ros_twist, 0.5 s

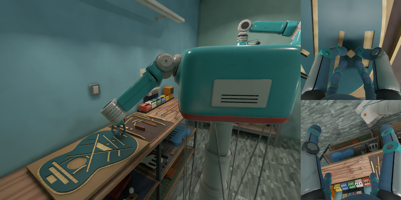R 371 -196 535, 0 0 -100, 0 100 0, 126, tips 0 -73 123, 72 0 123, 0 72 123, -72 0 123. L 160 602 61, 0 0 -100, 94 33 0, 24, tips 0 19 123, 18 0 123, 0 -19 123, -19 0 123. Base. Camera -662 253 556, 95 14 -28, 14 -99 -2

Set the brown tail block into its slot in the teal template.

right_twist: {linear: {x: 0.000, y: 0.000, z: 0.000}, angular: {x: 0.00, y: 0.00, z: 0.00}}
right_gripper: {position: 0.126}
right_thumb: {thumb_x: 0.000, thumb_y: 0.000, thumb_z: 0.000}
right_index: {index_x: 0.000, index_y: 0.000, index_z: 0.000}
right_middle: {middle_x: 0.000, middle_y: 0.000, middle_z: 0.000}
right_ring: {ring_x: 0.000, ring_y: 0.000, ring_z: 0.000}
left_twist: {linear: {x: 0.012, y: -0.008, z: 0.015}, angular: {x: 0.00, y: 0.00, z: 0.02}}
left_gripper: {position: 0.035}
left_thumb: {thumb_x: 0.000, thumb_y: 0.014, thumb_z: 0.000}
left_index: {index_x: 0.015, index_y: 0.000, index_z: 0.000}
left_middle: {middle_x: 0.000, middle_y: -0.016, middle_z: 0.000}
left_ring: {ring_x: -0.013, ring_y: 0.000, ring_z: 0.000}
cmd_vel: {linear: {x: 0.000, y: 0.000}, angular: {z: 0.000}}
